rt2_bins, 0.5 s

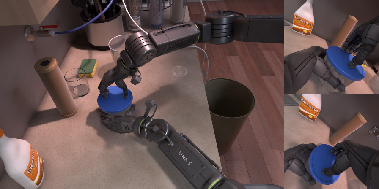R 674 -201 1010, 0 0 -100, 100 -4 0, 54, tips 12 6 105, 18 73 105, 4 72 105, -10 73 102, -23 75 92. L 670 -181 958, 33 -88 -34, -94 -35 0, 81, tips 12 17 101, 18 -95 102, 3 -92 104, -10 -92 101, -24 -91 83. Camera 522 270 1506, 9 -69 -72, -100 -6 -7

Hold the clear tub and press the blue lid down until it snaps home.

0 128 129 128 128 128 128 84 128 128 128 128 128 128 128 129 128 128 128 128 128 128 128 128 128 128 128 128 128 10 129 119 130 128 130 128 128 127 128 128 130 128 129 130 129
